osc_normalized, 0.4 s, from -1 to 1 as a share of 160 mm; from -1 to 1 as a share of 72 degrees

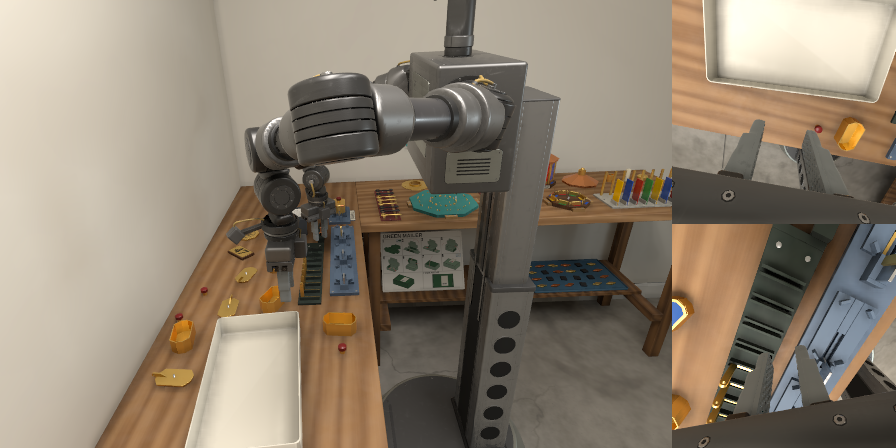R 408 -235 104, 0 0 -100, -80 -60 0, 24. L 440 340 284, 1 0 -100, 0 -100 0, 40. Base. Camera 318 1044 762, 3 -90 -43, -100 -1 -4

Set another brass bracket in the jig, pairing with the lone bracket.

[0.237, 0.417, -0.002, -0.001, 0.001, -0.384, 0.56, 0.000, 0.000, 0.000, 0.000, 0.000, 0.000, 0.28, 0.000, 0.000, 0.000]
